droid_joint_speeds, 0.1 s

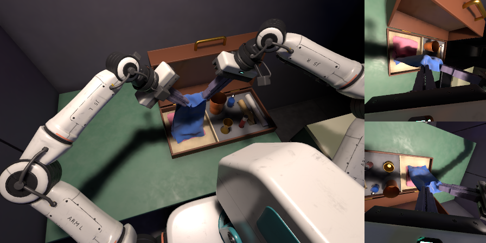R joints 139 29 -109 82 -38 76 51, 469 -40 1093, 14 46 -88, -3 89 46, 2. L joints 132 37 -103 88 -40 72 68, 466 44 1079, 11 -59 -80, 26 -76 60, 3. Torso joints 206. Base. Camera 80 128 1584, 52 -10 -85, -21 -98 -1

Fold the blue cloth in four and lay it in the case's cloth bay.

[-0.25, -0.08, -0.06, -0.11, -0.24, -0.23, -0.36, 1.00, -0.21, -0.02, -0.22, -0.18, 0.13, -0.23, -0.20, 1.00, 0.000, 0.000, 0.000, 0.00]
